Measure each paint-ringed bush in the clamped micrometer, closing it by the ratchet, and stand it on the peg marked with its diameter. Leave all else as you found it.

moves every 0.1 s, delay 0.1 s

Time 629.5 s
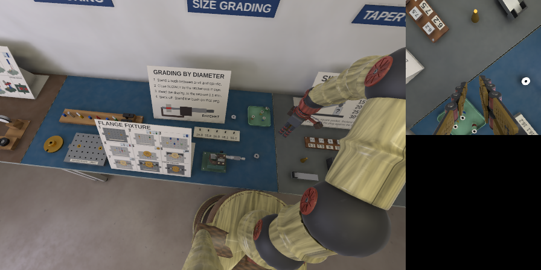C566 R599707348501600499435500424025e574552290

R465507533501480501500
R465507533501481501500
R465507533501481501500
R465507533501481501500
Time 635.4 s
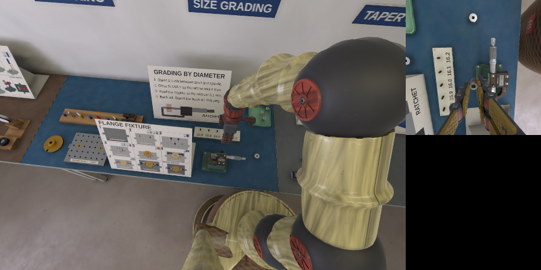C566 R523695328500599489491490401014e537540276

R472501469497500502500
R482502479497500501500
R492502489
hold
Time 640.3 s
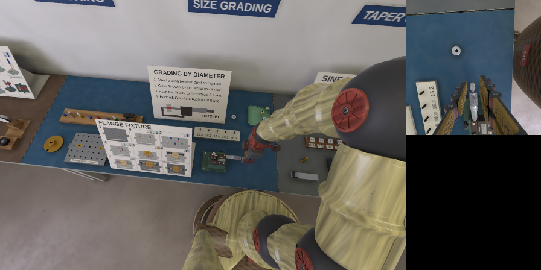C566 R549707311500600500489500401026e549540271

R502511495
R501513493
R501510494
R501508495
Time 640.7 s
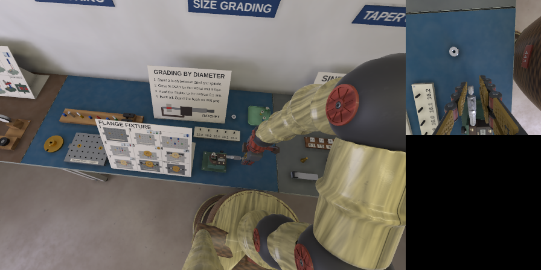C566 R549711310500600500489500401026e549543275

R501508496
R501509497
R501509497
R501509496
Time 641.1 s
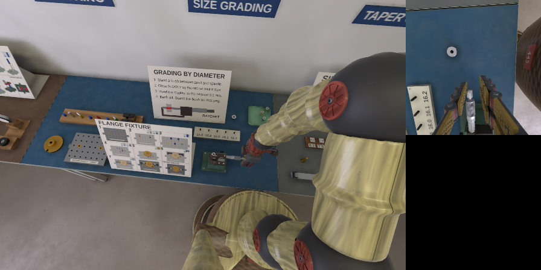C566 R549714309500600501489501401027e549545278

R501508496
R501508497
R501509497
R501509497
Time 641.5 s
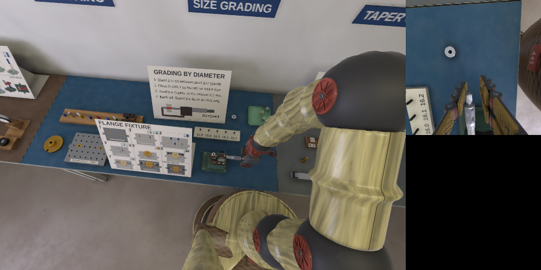C566 R549718309500600501489501401027e549548281

R501509497
R501509497
R501509497
R501508497
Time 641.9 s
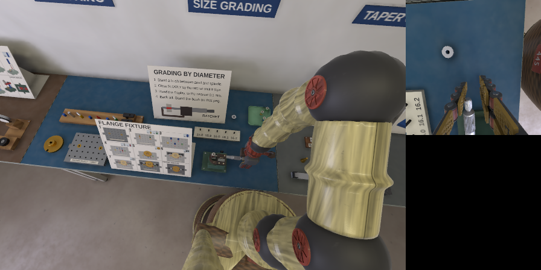C566 R549723309500600500489500401027e549551285

R500508497
R500508497
R501506498
R502503502
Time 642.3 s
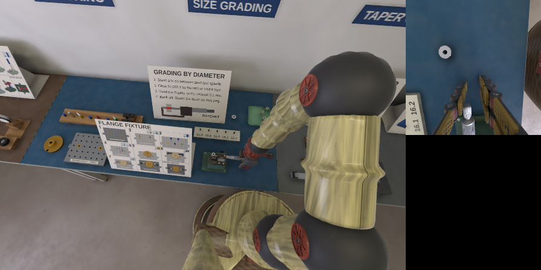C566 R549726309500600500489500401027e549554289

R504500507
R505498512
R505497512
R503495507
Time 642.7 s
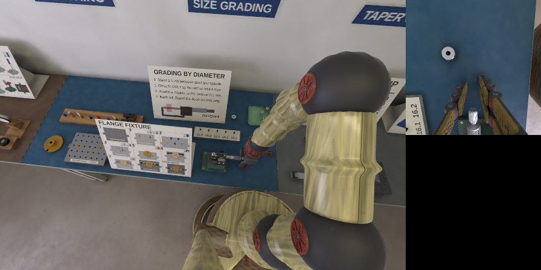C566 R550727312500600500489500401026e550556291

R501492503
R500489500
R500488500
R500488500
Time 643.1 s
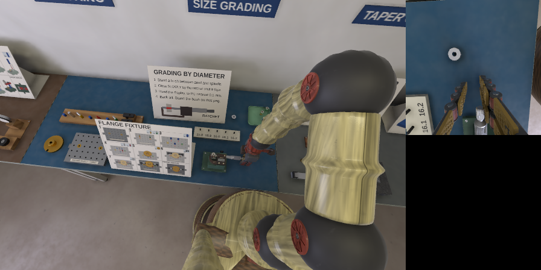C566 R551725314500600500489500401027e550554289

R500489500
R500489499
R500488500
R500489500
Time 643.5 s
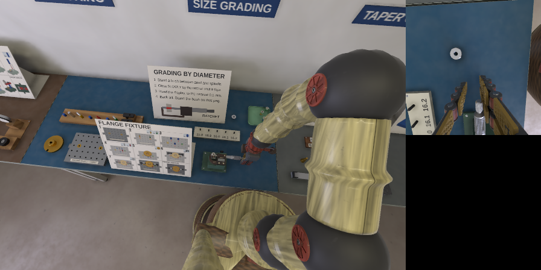C566 R551721314500600500489500401026e550551286

R500491500
R500492500
R500492500
R500492500
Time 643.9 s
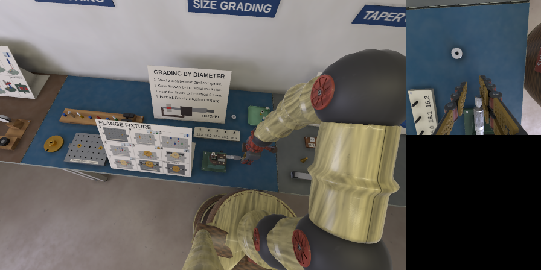C566 R551718314500600500489500401027e550549283

R500492500
R500492499
R501492500
R501492500
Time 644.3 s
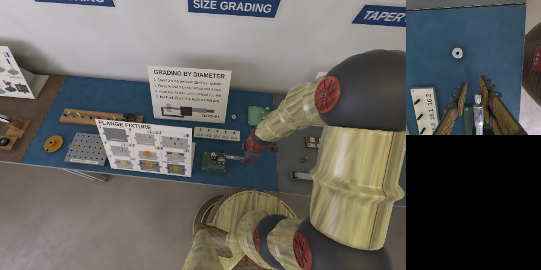C566 R551716314500600500489500401026e550547281

R501492500
R500492499
R500492500
R500493500
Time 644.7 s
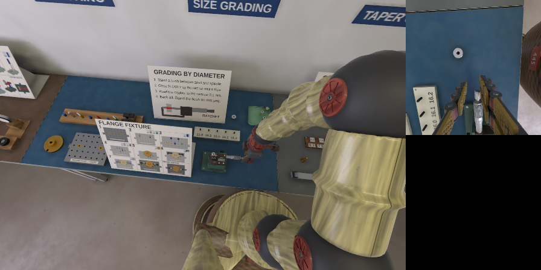C566 R551713314500600500489500401026e550545279

R500493499
R499495495
R498497491
R497499487
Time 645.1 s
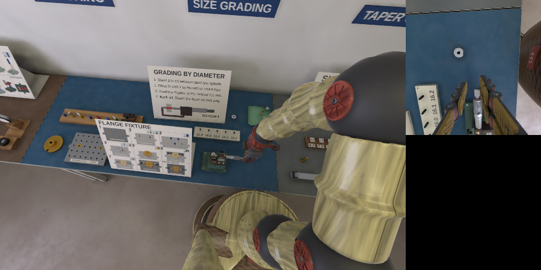C566 R550711313500600500489500401026e549544276

R497499488
R499501492
R500503496
R500504497
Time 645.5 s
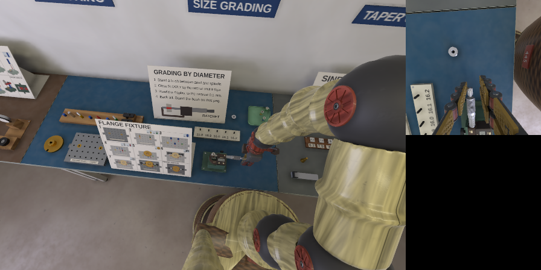C566 R549711310500600501489501401027e549543274

R500504497
hold
hold
hold
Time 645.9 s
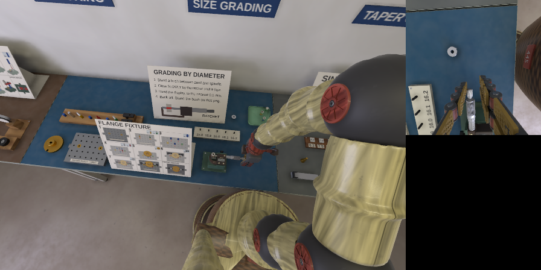C566 R549713309500600501489501401027e549544276

R500501497
R500503497
R500505497
R500505496
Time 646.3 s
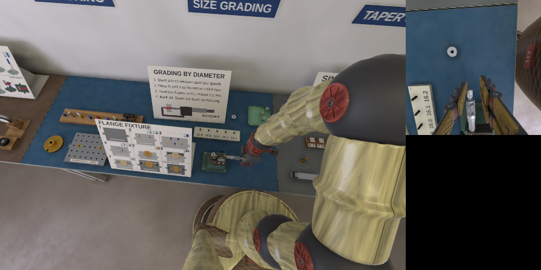C566 R549714309500600501489501401027e549545277

R501505496
R501504496
hold
hold
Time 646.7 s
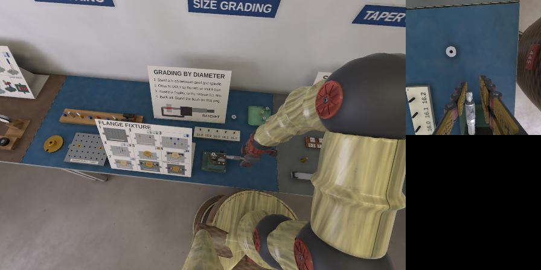C566 R549716309500600501489501401027e549546278

hold
R502500501
R504500506
R505499510
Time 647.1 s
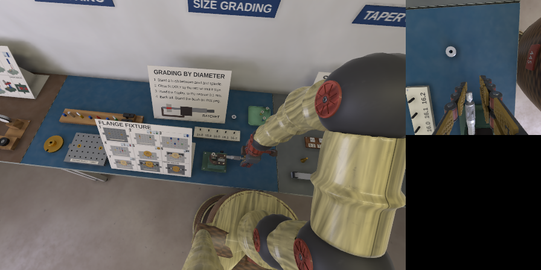C566 R549716310500600500489500401026e549547279

R504499511
R502502506
R501505502
R501507500
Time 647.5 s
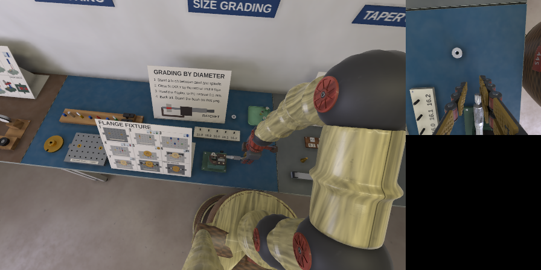C566 R550717314500600500489500401026e550548282

R501508500
R501508500
R501508500
R501508500
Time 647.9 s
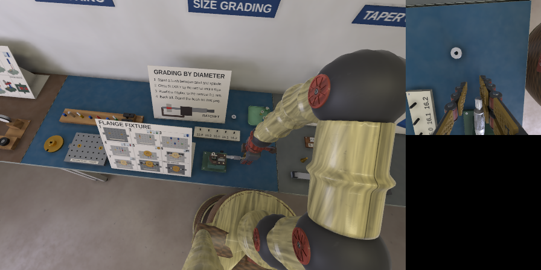C566 R551721314500600500489500401026e550551285

R501508500
R501508500
R501507499
R499504495
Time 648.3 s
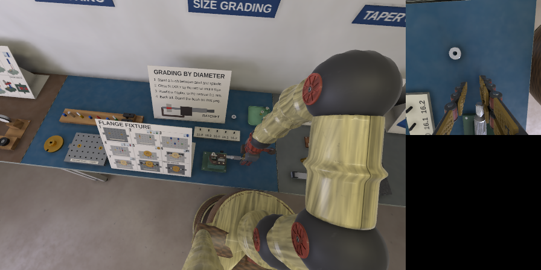C566 R551724314500600500489500401027e550554289

R498500490
R497499485
R497498486
R498496491
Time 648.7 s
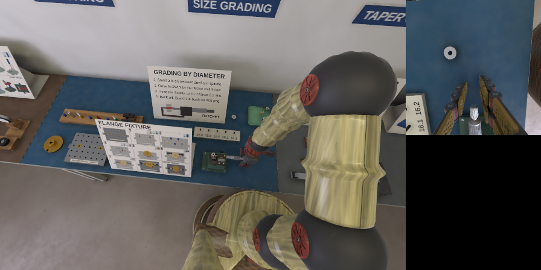C566 R550726311500600500489500401026e550554288

R500493496
R500491497
R500489497
R500489497
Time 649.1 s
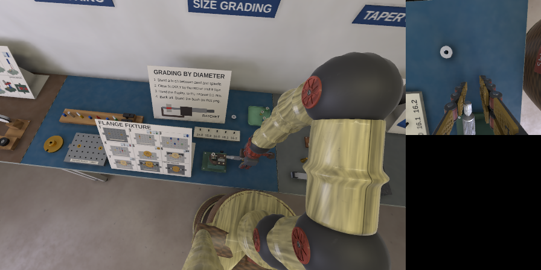C566 R549724309500600500489500401027e549552286

R500489497
R500489497
R500489497
R500489497
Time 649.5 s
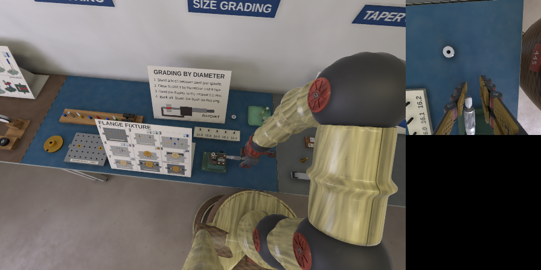C566 R549720309500600500489500401027e549549282

R501489497
R501489497
R500489497
R500489497
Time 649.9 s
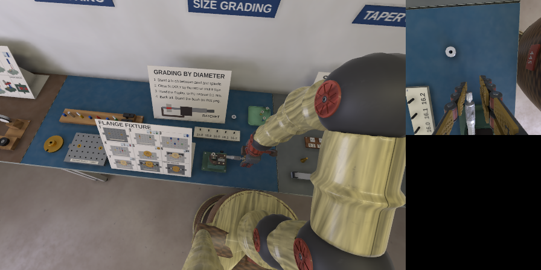C566 R549716309500600501489501401027e549546278

R500489496
R500490497
R500489497
R500488499
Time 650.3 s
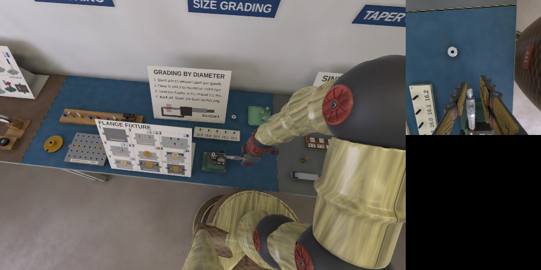C566 R549712309500600501489501401027e549543274

R501487501
R501491502
hold
hold
